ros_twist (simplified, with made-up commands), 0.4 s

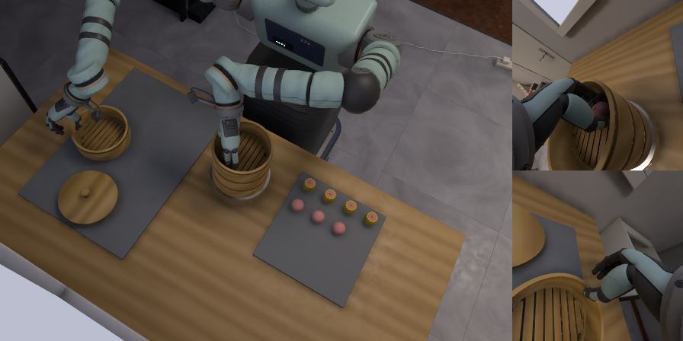R 686 -383 888, 0 0 -100, 71 -71 0, 28, tips 13 19 105, 18 60 105, 3 60 105. L 559 27 954, 0 0 -100, -72 -70 0, 22, tips 12 -22 104, 18 -57 105, 3 -57 105. Base. Camera 1006 289 1916, -41 -17 -89, -50 86 7

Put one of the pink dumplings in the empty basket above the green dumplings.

right_twist: {linear: {x: 0.000, y: 0.000, z: 0.000}, angular: {x: 0.00, y: 0.00, z: 0.00}}
right_gripper: {position: 0.028}
right_thumb: {thumb_x: 0.000, thumb_y: 0.000, thumb_z: 0.000}
right_index: {index_x: 0.000, index_y: 0.000, index_z: 0.000}
right_middle: {middle_x: 0.000, middle_y: 0.000, middle_z: 0.000}
left_twist: {linear: {x: -0.001, y: -0.001, z: -0.012}, angular: {x: 0.00, y: 0.00, z: 0.00}}
left_gripper: {position: 0.007}
left_thumb: {thumb_x: 0.000, thumb_y: 0.000, thumb_z: 0.000}
left_index: {index_x: 0.000, index_y: 0.000, index_z: 0.000}
left_middle: {middle_x: 0.000, middle_y: 0.000, middle_z: 0.000}
cmd_vel: {linear: {x: 0.000, y: 0.000}, angular: {z: 0.000}}
